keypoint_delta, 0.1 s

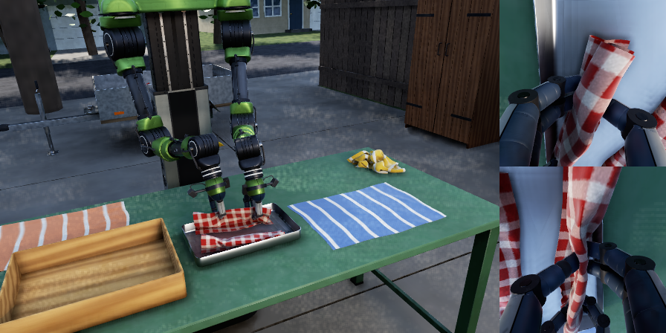R -128 612 1072, 3 97 24, -36 -21 91, 0, tips 0 -6 144, 12 8 146, -12 8 146. L -18 639 1100, -8 98 19, 37 21 -90, 0, tips 0 6 143, 12 -7 145, -12 -8 145. Base. Camera 673, -2 39 92, 100 5 0

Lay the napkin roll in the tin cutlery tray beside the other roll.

R502502495501501499497498507t500502499i500498500m500499499 L500500499502500496499499504t500498499i500503499m500502498 B500500500
